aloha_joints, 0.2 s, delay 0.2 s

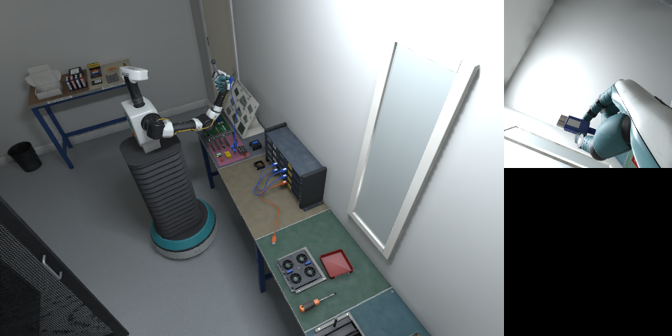R joints 67 -3 79 -114 -88 135, 449 -343 666, 36 -88 31, -92 -38 -2, 8, tips 15 30 124, 15 61 125, 6 45 62, -10 43 56, -22 42 51. Torso joints 403. Base. Camera -227 -1795 1564, 33 63 -70, 85 -52 -6
[1.166, -0.057, 1.383, -1.994, -1.539, 2.354, 0.08, 0.015, 0.030, 0.124, 0.015, 0.061, 0.125, 0.006, 0.045, 0.062, -0.010, 0.043, 0.056, -0.022, 0.042, 0.051, 0.403, 0.000, 0.000, 0.000]

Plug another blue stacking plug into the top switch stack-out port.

[1.166, -0.055, 1.382, -1.992, -1.539, 2.354, 0.00, 0.016, 0.041, 0.121, 0.017, 0.051, 0.122, 0.006, 0.045, 0.062, -0.010, 0.043, 0.056, -0.021, 0.041, 0.051, 0.403, 0.003, 0.028, 0.000]
